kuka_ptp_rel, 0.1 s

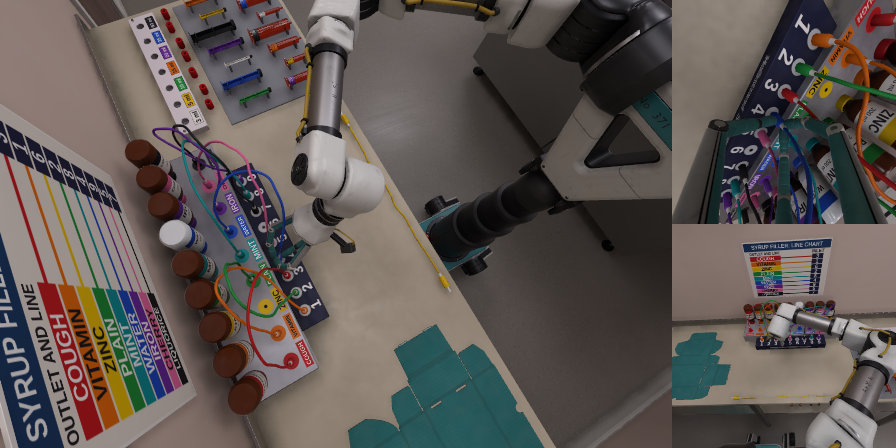R joints 84 47 -91 104 -127 69 -115, 644 -156 82, 57 -1 -82, 82 0 57, 9, tips 0 -19 199, 6 3 199, -6 3 200. Torso joints 393. Base. Camera 624 -16 784, -18 -20 -96, -88 48 7

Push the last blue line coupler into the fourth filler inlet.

GRIP(13.5)
SET_thumb({thumb_x 0.0, thumb_y 1.7, thumb_z -0.7})
SET_index({index_x -2.5, index_y -1.3, index_z -1.1})
SET_middle({middle_x 2.3, middle_y -1.4, middle_z -1.1})
